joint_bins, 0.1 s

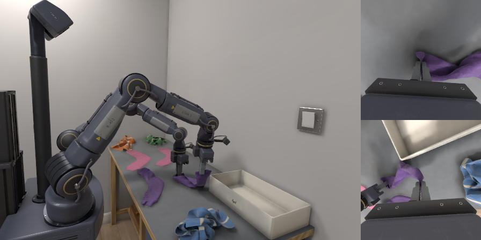R joints -20 39 -29 77 10 65 8, 562 -193 892, 6 20 -98, -27 -94 -21, 3. L joints -9 59 16 70 -37 64 45, 571 41 780, 0 -1 -100, 11 -99 1, 3. Torso joints 409. Base. Camera 94 -906 1231, 44 89 -14, 90 -44 4

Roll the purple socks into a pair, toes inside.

125 123 126 133 128 126 132 1 130 122 130 129 131 130 126 0 128 128 128 128
